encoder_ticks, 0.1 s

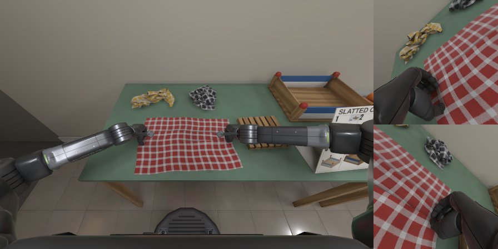R joints 78 49 -113 107 28 -52 88, 470 -217 14, 0 0 -100, 100 0 0, 3, tips 16 42 121, 21 58 124, 4 61 124, -13 58 122, -28 61 109. L joints 47 52 -73 107 27 -60 65, 471 227 15, 1 0 -100, -100 0 -1, 36, tips 15 -22 124, 21 -73 125, 4 -72 125, -12 -72 122, -28 -74 109. Torso joints 392. Base. Head 0 50. Camera 68 0 620, 64 0 -77, 0 -100 0
2934,2609,758,3261,2368,1452,3053,3,16,42,121,21,58,124,4,61,124,-13,58,122,-28,61,109,2584,2640,1218,3260,2351,1362,2785,36,15,-22,124,21,-73,125,4,-72,125,-12,-72,122,-28,-74,109,392,0,0,2048,2048,2618

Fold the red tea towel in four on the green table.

2934,2609,758,3261,2368,1453,3053,10,15,36,123,21,61,125,4,61,125,-13,57,122,-28,61,109,2584,2639,1217,3257,2353,1363,2784,36,15,-22,124,21,-72,125,4,-75,126,-12,-72,122,-28,-74,109,392,0,0,2048,2047,2617
